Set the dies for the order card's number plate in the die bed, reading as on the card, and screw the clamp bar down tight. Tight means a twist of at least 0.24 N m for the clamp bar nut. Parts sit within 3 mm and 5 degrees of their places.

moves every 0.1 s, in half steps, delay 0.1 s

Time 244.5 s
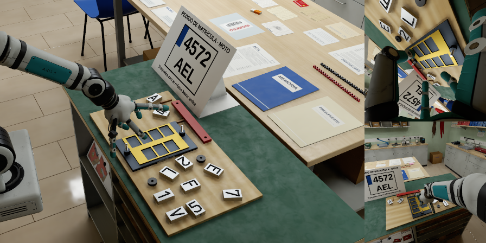C538 R467747558547585524452502588078t500452647i613464629m527538646r472538646l387464629e361640503

R502490511500498498500
R509480528499496496500
R517480556500490492500
R524486584500484490500
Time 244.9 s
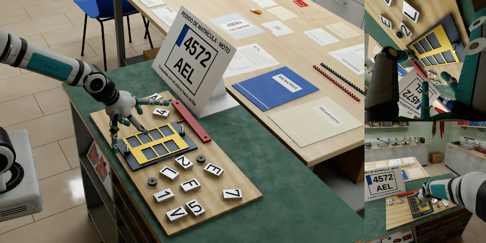C538 R469744565549583526449504586078t500452647i613464629m527538646r472538646l387464629e363640504

R531494604498482491500
R535502615494480499500
R536512617488478510500
R537518615484478521500
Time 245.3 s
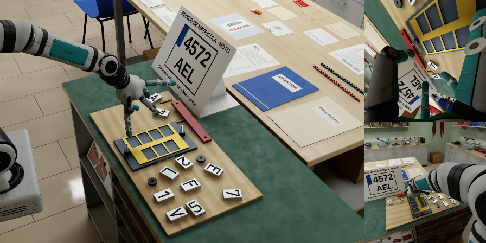C538 R476745590545585528436509577078t500452647i613464629m527538646r472538646l387464629e380641516

R533524602478480528500
R527530589475484532500
R524534576477486532500
R522540565477488532500
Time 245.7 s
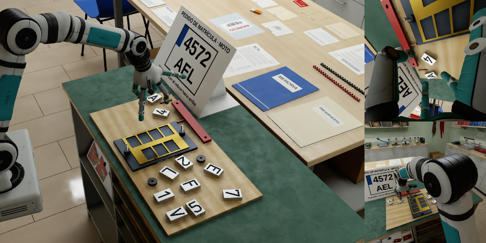C538 R481751609523596517426506567078t500452647i613464629m528538646r472538646l387464629e396648532

R520552555478488528500
R517566548481490525500
R510562533488494518500
R504546513495498507500
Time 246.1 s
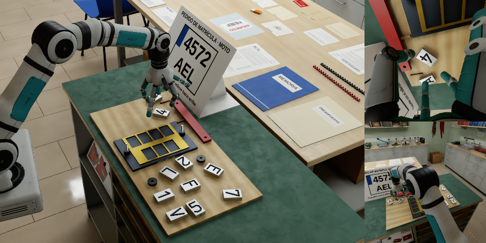C538 R485766622500600500420500560078t500452647i613464629m528538646r472538646l387464629e415669553

R500524500
R498508498502500500500
R498500498
hold
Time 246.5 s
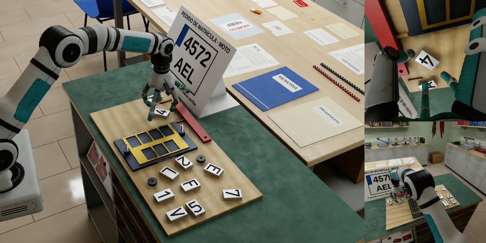C538 R485769622499600500420500560078t500452647i613464629m528538646r472538646l387464629e417671554

hold
hold
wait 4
R500512498t500503500m499499501r501499501
R500526500t500506500m497496501r503496501
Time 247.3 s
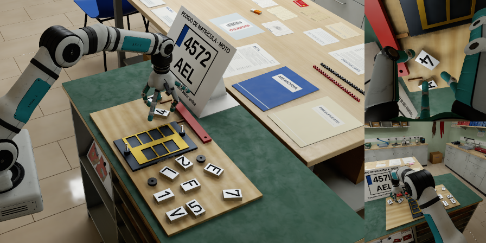C538 R485770622500600500420500560078t500453647i613464629m528538646r472538646l387464629e417672555

R500532498t500509500m495493500r505493500
R498530498t500510500m494491500r506491500
R498518498t500505500m497495500r503495500
Rt500504500m497496500r503496500
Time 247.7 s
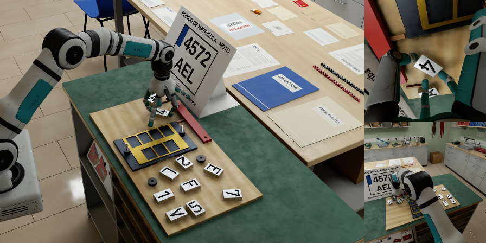C538 R485777622499600500420500560059t500463647i613464629m523531647r478530647l387464629e418674556

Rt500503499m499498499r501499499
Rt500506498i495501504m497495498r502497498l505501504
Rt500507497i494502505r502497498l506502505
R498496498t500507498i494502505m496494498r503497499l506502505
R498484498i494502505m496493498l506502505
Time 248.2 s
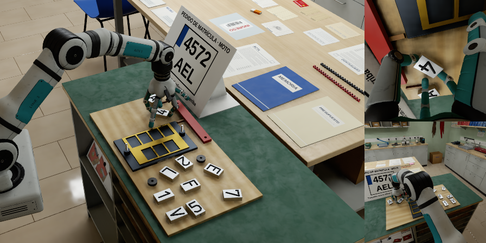C538 R485777622500600500420500560055t500465646i607465634m522532647r481527645l393465634e418674556

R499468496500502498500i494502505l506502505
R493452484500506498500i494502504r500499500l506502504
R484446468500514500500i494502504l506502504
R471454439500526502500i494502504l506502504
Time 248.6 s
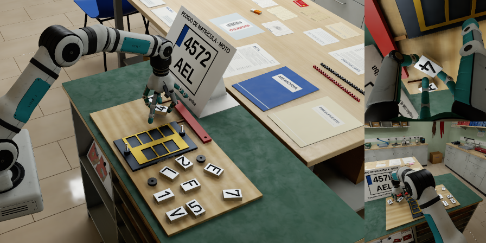C538 R483768619500600500424500564050t500468646i600468639m521529646r482525645l400467639e415668552

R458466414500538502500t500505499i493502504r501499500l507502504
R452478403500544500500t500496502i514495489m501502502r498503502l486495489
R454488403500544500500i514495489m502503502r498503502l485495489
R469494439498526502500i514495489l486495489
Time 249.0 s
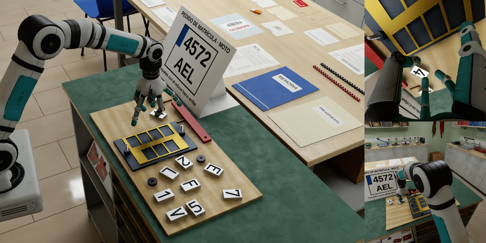C538 R474763599501600501447499585050t500468646i607465634m520527647r481527646l393465634e405654539

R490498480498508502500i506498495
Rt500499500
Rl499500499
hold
